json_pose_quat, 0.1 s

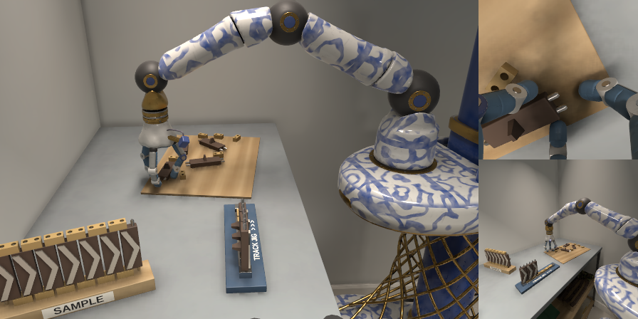R 648 -132 875, 0 1 -100, 99 15 0, 44, tips 0 -30 146, 26 15 146, -26 15 147. Base. Camera 678 843 1375, -21 -88 -43, -97 24 -1
{"arm": {"position": [0.648, -0.132, 0.875], "rotation": [0.002, -0.651, -0.759, -0.002], "gripper": 0.044, "thumb": [0.000, -0.030, 0.146], "index": [0.026, 0.015, 0.146], "middle": [-0.026, 0.015, 0.147]}, "base": [0.000, 0.000, 0.000]}

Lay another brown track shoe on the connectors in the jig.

{"arm": {"gripper": 0.037, "thumb": [0.000, -0.025, 0.146], "index": [0.022, 0.013, 0.146], "middle": [-0.021, 0.013, 0.147]}}
